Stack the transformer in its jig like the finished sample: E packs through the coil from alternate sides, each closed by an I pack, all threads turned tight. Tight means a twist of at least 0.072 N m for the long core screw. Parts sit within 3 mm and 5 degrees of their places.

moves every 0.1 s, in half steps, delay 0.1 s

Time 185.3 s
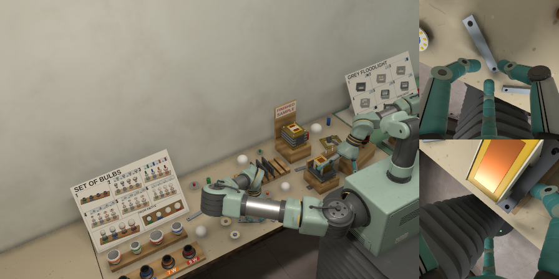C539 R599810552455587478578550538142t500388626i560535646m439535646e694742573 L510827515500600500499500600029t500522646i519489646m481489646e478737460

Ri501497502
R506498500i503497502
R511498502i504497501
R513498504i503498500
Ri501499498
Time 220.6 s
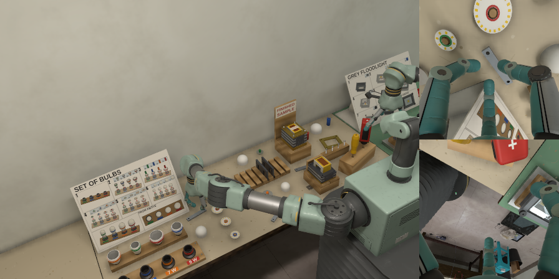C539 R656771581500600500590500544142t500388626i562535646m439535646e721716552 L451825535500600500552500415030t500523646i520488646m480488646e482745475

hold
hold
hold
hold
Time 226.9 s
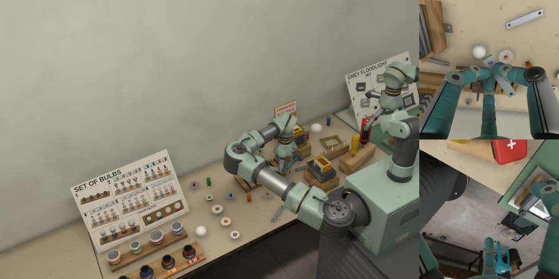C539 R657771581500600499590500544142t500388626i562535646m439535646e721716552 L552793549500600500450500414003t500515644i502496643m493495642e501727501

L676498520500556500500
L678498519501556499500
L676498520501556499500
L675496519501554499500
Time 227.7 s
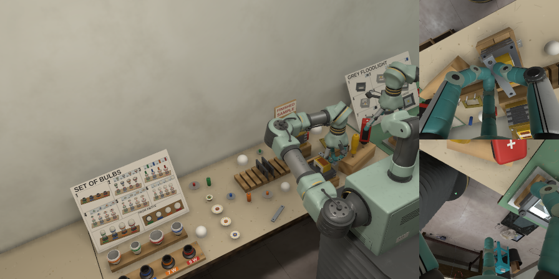C539 R657771581500600499590500544142t500388626i562535646m439535646e721716552 L602793556500600500412500452003t500515644i502496643m493495642e539727524

L534554501
L513558498500504500500
L503552497
L500534497
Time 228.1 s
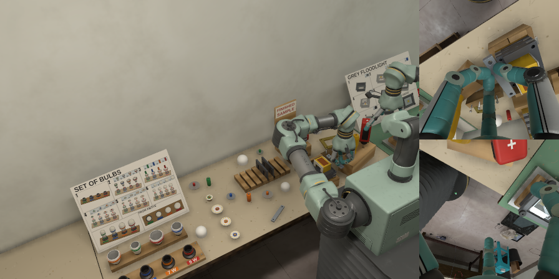C539 R657771581500600499590500544142t500388626i562535646m439535646e721716552 L606801556500600500410500456003t500515645i502496643m493495642e543732526

hold
hold
hold
hold
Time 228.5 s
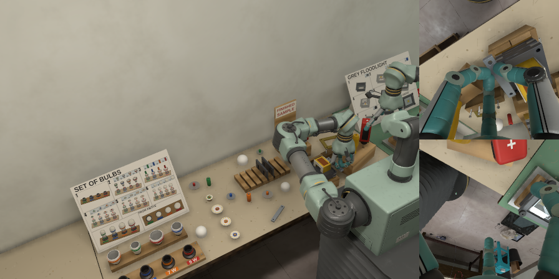C539 R657771581500600499590500544142t500388626i562535646m439535646e721716552 L606804556500600500410500456003t500515645i502496643m493495642e543734526

hold
hold
L498496496
hold
L497494497
hold
L497496497
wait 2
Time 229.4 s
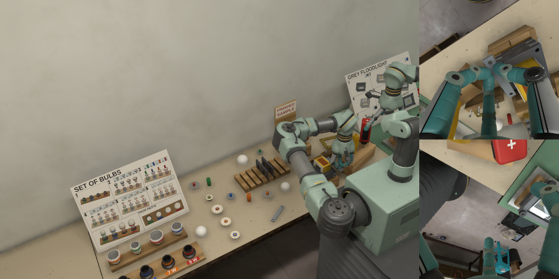C539 R657771581500600499590500544142t500388626i562535646m439535646e721716552 L606804556500600500410500456003t500515645i502496643m493495642e543734526

L494502495
L491508492501502499500
L490518491
L493528493
L496528496
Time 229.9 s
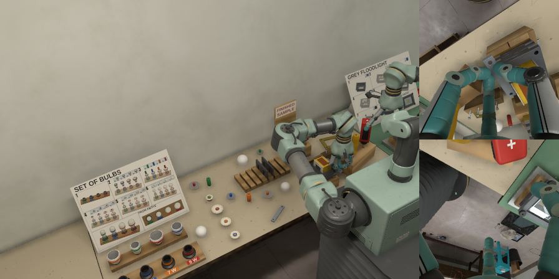C539 R657771581500600499590500544142t500388626i562535646m439535646e721716552 L605806556500600500410500457003t500515645i502496643m493495642e541736526

L497524497
L497514497
hold
hold
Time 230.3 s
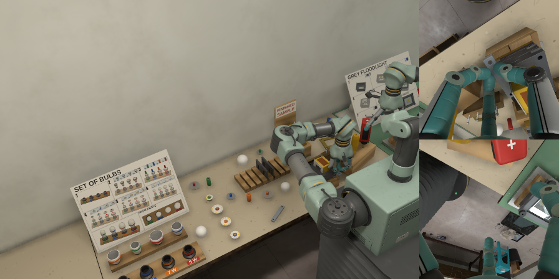C539 R657771581500600500590500544142t500388626i562535646m439535646e721716552 L604809556500600500410500457003t500515644i502496643m493495642e541738526

hold
Lt500477485i476517475m524514480
L500500497t500490494i492508490m509506493
Lt500506500i513496501m491495502
Lt500512503i520491504m484491505
Lt500513503
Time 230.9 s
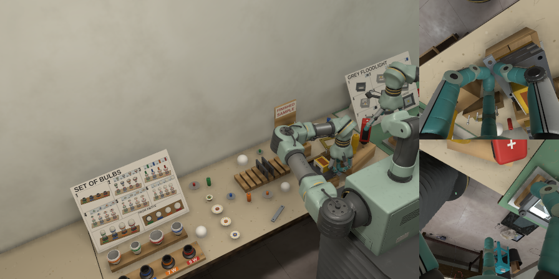C539 R657771581500600499590500544142t500388626i562535646m439535646e721716552 L604810556500600500410500457009t500516643i508495642m490494642e541738526

Lt500513503i512493503
Lt500505501
Lt500499500i502499500
Lm499500500
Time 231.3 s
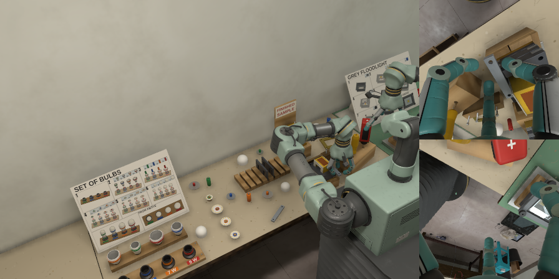C539 R657771581500600499590500544142t500388626i562535646m439535646e721716552 L604810556500600500410500457039t500530647i523486647m478487647e541738526

hold
hold
hold
L501498493
L505500486
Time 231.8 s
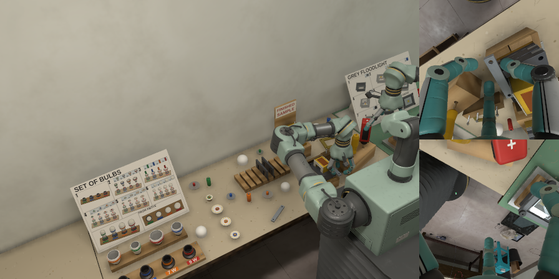C539 R657771581500600499590500544142t500388626i562535646m439535646e721716552 L605810555500600500410500457038t500527647i523486647m477487647e541738526

L511502473
L518506457
L528506458
L538508473500498500500
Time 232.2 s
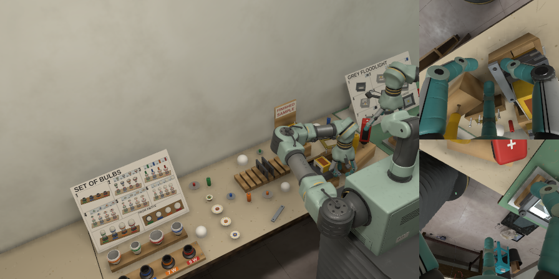C539 R657771581500600499590500544142t500388626i562535646m439535646e721716552 L607811551500600500410500457038t500527647i523486647m477487647e542739526

L537504496
L523502516
L504500528
L490500534
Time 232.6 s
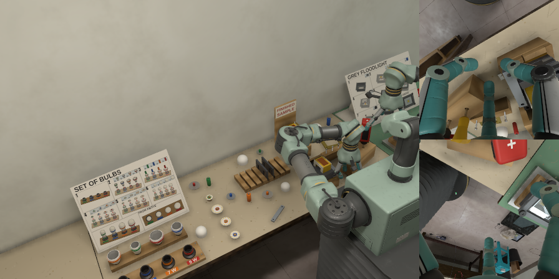C539 R657771581500600499590500544142t500388626i562535646m439535646e721716552 L611812552500600500410500456038t500527647i523486647m477487647e546740528

L482498535
L482498532
L484496523
L488496516
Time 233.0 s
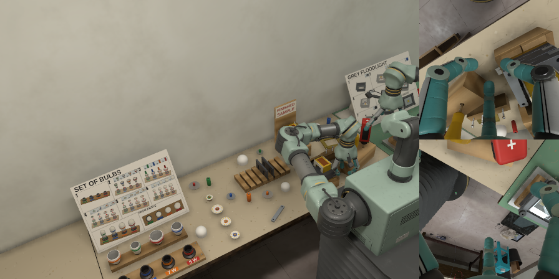C539 R657771581500600499590500544142t500388626i562535646m439535646e721716552 L609812558500600500410500456038t500527647i523486647m477487647e546740528

hold
L496498504
hold
hold
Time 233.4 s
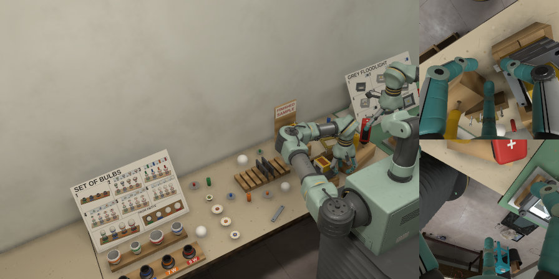C539 R657771581500600500590500544142t500388626i562535646m439535646e721716552 L608812558500600500410500456038t500527647i523486647m477487647e546740527

L500498494
L504498487
L505498486
L505498486
hold
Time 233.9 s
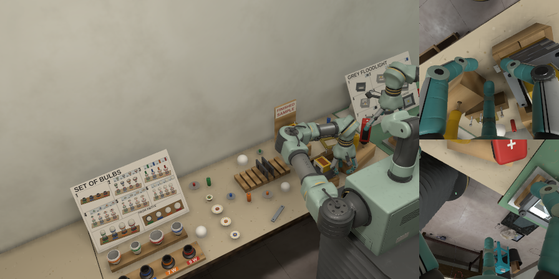C539 R657771581500600499590500544142t500388626i562535646m439535646e721716552 L608812557500600500410500456038t500527647i523486647m477487647e546740527

hold
hold
hold
L500484497
R498496496 L497468497
